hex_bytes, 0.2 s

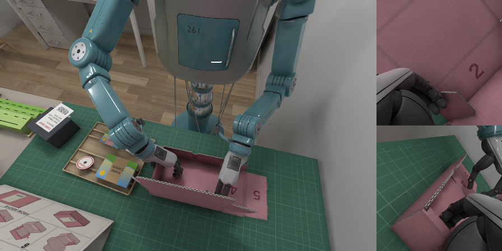R -76 609 185, -10 99 -14, 97 7 -22, 60, tips 15 9 124, 21 83 125, 4 85 125. L 107 578 107, -15 91 -38, 31 41 86, 28, tips 15 -25 124, 21 -68 125, 5 -68 125. Base. Camera 630, 1 86 52, 100 -1 0

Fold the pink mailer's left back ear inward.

80080080080080080048680080080080180D80680080080071B82679677E8797B9B3A80080080080C8047FF800800800800800800
